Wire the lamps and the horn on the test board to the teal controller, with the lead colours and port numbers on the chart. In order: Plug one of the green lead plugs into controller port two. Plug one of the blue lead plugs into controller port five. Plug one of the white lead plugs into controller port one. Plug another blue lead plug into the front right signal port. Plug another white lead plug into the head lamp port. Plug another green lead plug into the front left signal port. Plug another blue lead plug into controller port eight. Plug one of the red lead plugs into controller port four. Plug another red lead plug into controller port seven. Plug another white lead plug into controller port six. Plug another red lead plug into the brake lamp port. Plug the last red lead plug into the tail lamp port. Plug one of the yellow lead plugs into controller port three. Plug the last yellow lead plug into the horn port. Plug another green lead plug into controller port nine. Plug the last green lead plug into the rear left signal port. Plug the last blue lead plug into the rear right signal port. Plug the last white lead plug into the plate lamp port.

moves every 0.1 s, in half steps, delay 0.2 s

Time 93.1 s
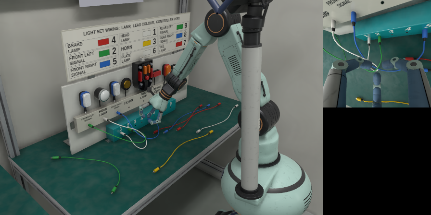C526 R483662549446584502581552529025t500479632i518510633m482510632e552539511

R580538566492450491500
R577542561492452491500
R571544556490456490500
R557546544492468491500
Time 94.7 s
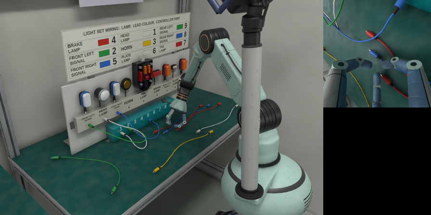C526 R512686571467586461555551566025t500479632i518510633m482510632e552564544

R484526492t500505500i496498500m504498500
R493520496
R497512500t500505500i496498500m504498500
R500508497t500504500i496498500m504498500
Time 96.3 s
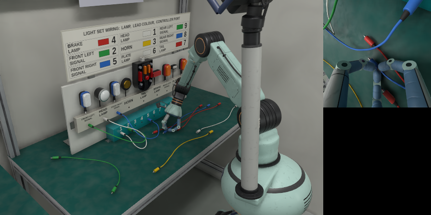C526 R507691568468586461555551567009t500487631i511505631m490506631e548568544

R500488500t500502499i496498498m504498498
Rt500502499i495498497
Rt500502499m505498497
hold
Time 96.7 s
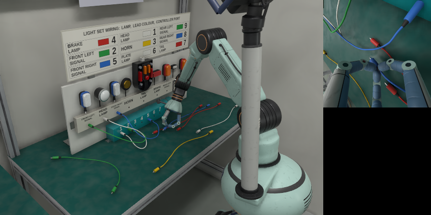C526 R507685568468586461555551567007t500488631i511505631m490505631e549564542

hold
Rt500501500i495498497
hold
Rm505498497
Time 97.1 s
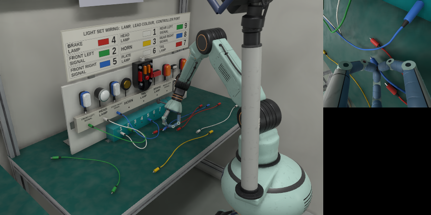C526 R506685568468586461555551567006t500489630i510505631m490505631e549564542

R502496501
R502486507502504501500
R505480512502512504500
R510480519501524508500
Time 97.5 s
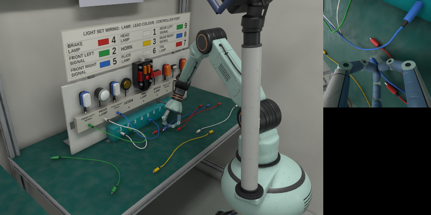C526 R507684568467586461555551566006t500489630i510505631m491505631e549563542

R515486526497536510500t500501500
R517490530495546512500
R519492531495552512500
R519494531494554511500t500502499i494498497
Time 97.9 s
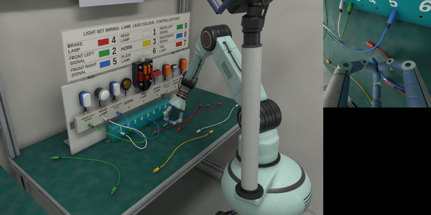C526 R509680573454583469565555553006t500489630i510505631m491505631e554560542

R517498532494556511500t500503499m506497497
R518500535494556511500i493497496m507497496
R518500535492556509500t500504498i492496495m508496495
R516500537494556508500t500503499i491497495m509496495
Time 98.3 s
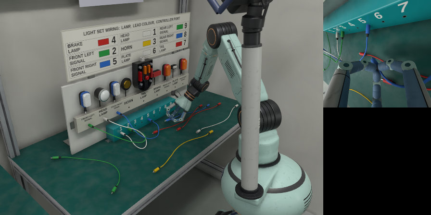C526 R512679581438578488575563520005t500490630i510505632m491505632e559558542

R515502538495558506500
R514504540496556505500t500503499i491497494
R513506544496556505500m510496494
R509508549496556505500t500503499i490496494m510496493
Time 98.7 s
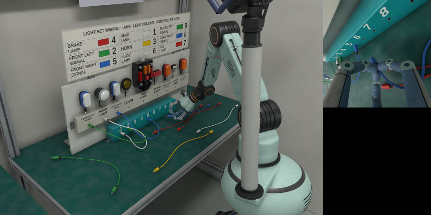C526 R516679590434574512572567484003t500492629i510504632m491503632e562556542

R505512551498550506500
R495516553499538504500
R489516551502526504500t500504499i490496493
R485514537
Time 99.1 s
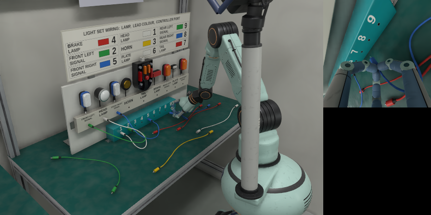C526 R517682602440572535558569457002t500492630i510504633m491503633e561557542

R484510523m510496493
R491504511503500500500t500502500i492497495m508497495
hold
Rt500502499
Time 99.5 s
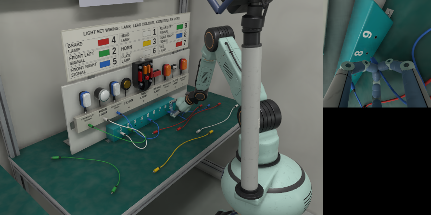C526 R514684609442571540553570453002t500493630i509504633m491504633e558562545

R500500500
R500500500502500501500
R499500502505498507500
R497500503508498512500
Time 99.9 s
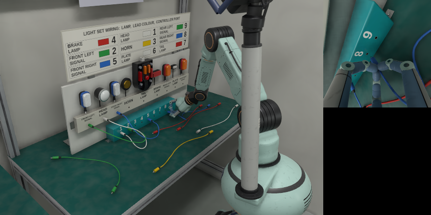C526 R514684609442571541553571453002t500493631i509504633m491504633e558562545

R497500503508496515500
R496500505508496512500
R495500506
R492500506
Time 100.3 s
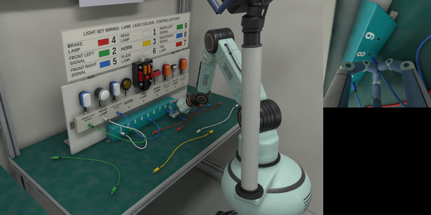C526 R514684610436563543548577459002t500493631i509504633m491504633e558564547

R492500506
R491500508
R491498508
R488498508t500503499i491496494m510496494
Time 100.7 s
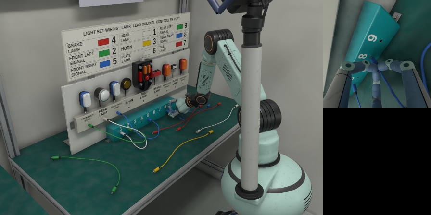C526 R512684611435562544547579460002t500493630i509504633m491504633e558566548

R487500510i490495493m511495493
R487500513t500504498i489494492m512495492
R484500513502500501500
R484502513
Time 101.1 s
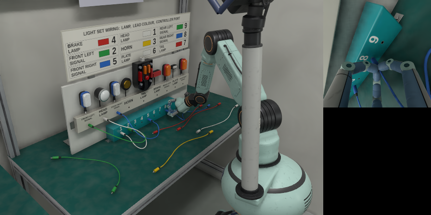C526 R511684612435562544547578460002t500494630i509505633m491505634e558566548

R483500514
R480498517
R499502502500500500500
R500500500
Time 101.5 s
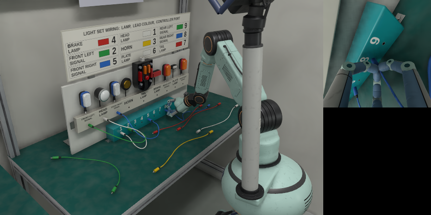C526 R510684613435562544547579460002t500495629i509507632m490506633e557567549

hold
hold
hold
Rm512494491
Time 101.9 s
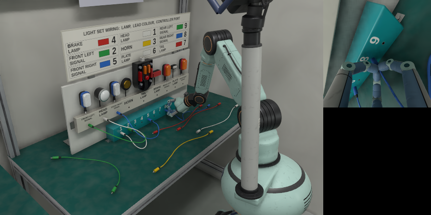C526 R510684613435562544547579460002t500495630i509505633m491505634e557566549

R499500502
R503498497502500501500
R507498495
Rt500502499i490495493m511495493
Rt500503498i489495492m512495491
R503500497t500504498m512495491
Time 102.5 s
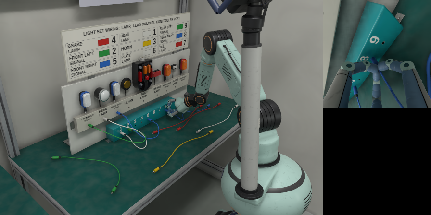C526 R511684612434561545546579460001t500494630i509504634m491504634e558566549

Ri489495492
Rt500503498m512495491
R507500495t500498500i495498495m506499495
R509500492t500490502i504503498m497504498
R512498489t500486502i509506499m492507499
R513498490i510507500m491508499
